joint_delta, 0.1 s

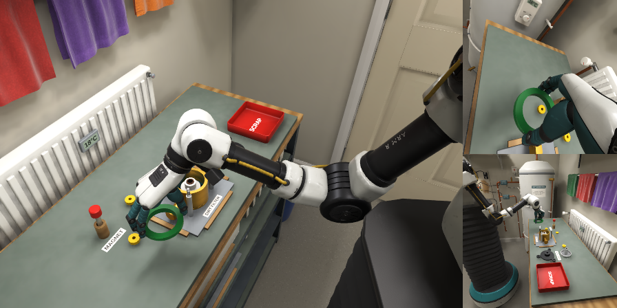R joints 17 10 101 29 -86 -29, 503 -221 136, 0 0 -100, 82 58 -1, 85, tips 15 -3 125, 24 97 126, 6 97 125, -10 42 56, -22 41 51. Torso joints 447. Base. Camera 336 234 756, 3 -74 -67, -100 -6 2

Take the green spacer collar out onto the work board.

R530476381563512308485t500513501i500492501m500494500r500500500l501500500 B500500500
